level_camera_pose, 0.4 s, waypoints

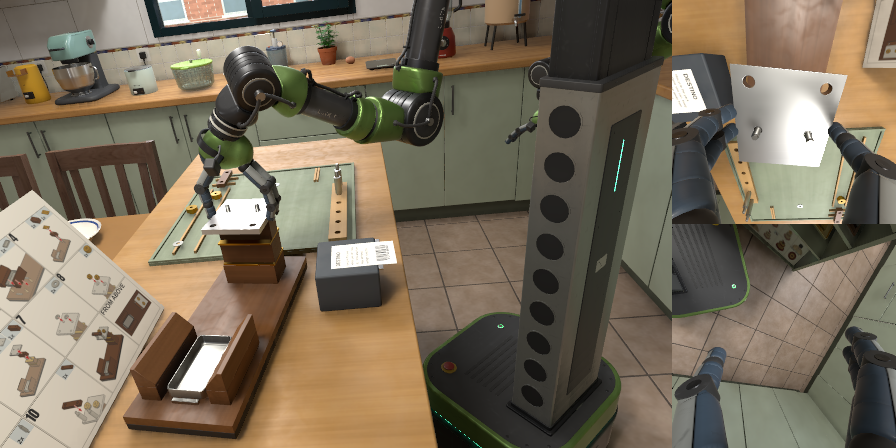R 510 529 1302, -24 91 34, -52 -42 74, 126, tips 0 -75 146, 12 74 147, -12 74 147. L -210 353 743, 1 100 2, -98 1 18, 98, tips 0 57 145, 12 -58 146, -12 -58 146. Base. Camera 1386, -5 47 88, 99 11 0
R627632576476591534448458574126t500500500i500500500m500500500 L448588436501600502402501518098t500500500i500500500m500500500 B500500500

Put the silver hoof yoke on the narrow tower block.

R628632576 L448588436501600502402501518106t500505500i500495500m500495500
